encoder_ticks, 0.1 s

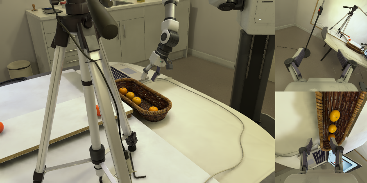R joints 127 47 93 86 41 -2, 509 -635 105, 8 -45 -89, 64 -66 39, 55. L joints 119 46 111 100 -63 21, 580 326 189, 78 -62 -13, -53 -75 41, 96. Torso joints 642. Camera 1636 -461 612, -87 -18 -45, -18 98 -4
3498,2588,3105,3024,2515,2020,55,3397,2574,3308,3187,1331,2282,96,642

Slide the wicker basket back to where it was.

3571,2577,3161,3040,2569,2020,85,3397,2574,3308,3187,1332,2282,96,642
